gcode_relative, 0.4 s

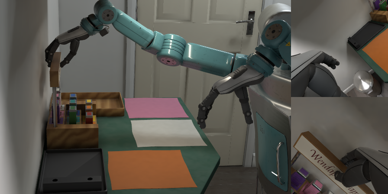R 784 -297 1046, 17 -1 -99, 98 -4 17, 21, tips 18 54 119, 21 90 126, 4 90 126. L 418 221 1043, 0 0 -100, -100 0 0, 96, tips 15 12 123, 21 -106 124, 4 -106 125. Base. Camera 797 1111 1416, -19 -93 -32, -98 19 4

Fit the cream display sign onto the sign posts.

T1 G91 G1 X-0.1 Y-0.5 Z-8.0 A0.0 B0.0 C0.0 S6.1
